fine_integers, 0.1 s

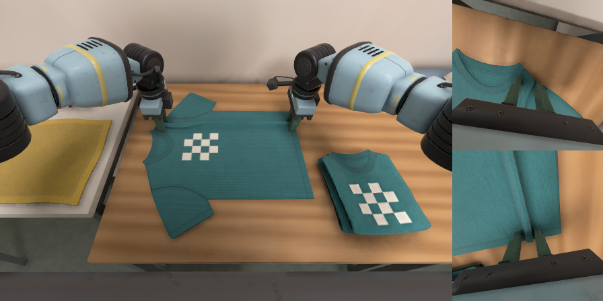R 646 -203 15, 1 1 -100, 100 -1 1, 27. L 646 194 14, 0 2 -100, 100 0 0, 28. Base. Head 0 54. Camera 181 0 514, 59 0 -81, 0 -100 0
64610,-20296,1483,-22248,-22104,-216,2690,64570,19436,1446,-22173,-22083,-143,2792,0,0,0,-15,9422

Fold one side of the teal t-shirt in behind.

64627,-20299,1285,-22238,-22095,-220,2679,64605,19445,1247,-22161,-22074,-150,2711,2,-1,0,-25,9418
